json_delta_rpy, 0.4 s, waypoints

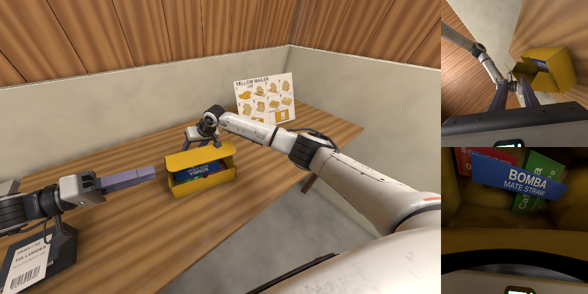R 670 -67 70, 40 33 -86, -19 94 27, 70. L 459 78 209, 22 -96 -19, 39 27 -88, 34. Base. Head -19 43. Camera 148 -27 552, 69 -24 -68, -33 -94 0

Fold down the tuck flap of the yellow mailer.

{"right": {"position": {"x": -1.3, "y": -0.3, "z": -2.7}, "rotation": {"roll": 0.1, "pitch": 0.1, "yaw": -0.2}}, "left": {"position": {"x": -10.5, "y": -49.4, "z": 35.7}, "rotation": {"roll": 24.0, "pitch": -22.9, "yaw": -1.1}, "grip": 0.00}, "base": {"forward": 0.2, "left": 0.1, "turn_left": 0.0}}
